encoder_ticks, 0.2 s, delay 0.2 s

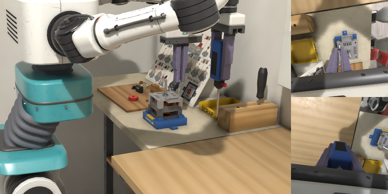R joints 120 53 -102 102 -70 99 -132, 438 -273 244, 0 0 -100, 1 100 0, 42. L joints 101 8 -93 83 -79 90 -15, 453 -21 159, 0 0 -100, -100 -1 0, 8. Torso joints 329. Base. Camera -267 -1302 575, 40 86 -31, 91 -42 2
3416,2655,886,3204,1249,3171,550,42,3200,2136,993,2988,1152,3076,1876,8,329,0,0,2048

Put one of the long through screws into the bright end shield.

3417,2655,887,3204,1250,3172,550,28,3189,2137,986,2991,1143,3066,1878,0,329,0,0,2048
